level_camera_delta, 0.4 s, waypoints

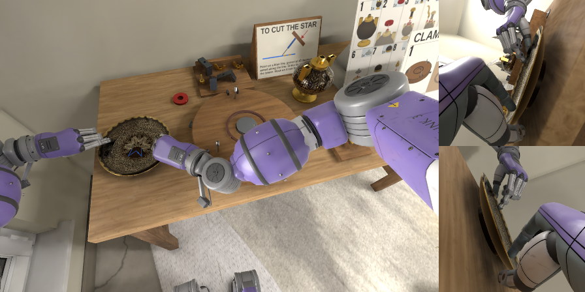R -149 481 297, -30 67 68, -88 -47 8, 11, tips 15 28 125, 15 65 125, 7 44 74, -10 40 66. L -339 481 315, 41 68 61, -88 47 8, 11, tips 15 -28 124, 15 -65 125, 6 -44 74, -10 -40 66. Base. Head -10 58. Camera 510, 0 85 53, 100 0 0

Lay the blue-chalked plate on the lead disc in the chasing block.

R500500500500500500493t500506500i501496500m500500499r500500500 L500500501500500500495t500496500i500504500m500500499r500500499 B500500500 E500500
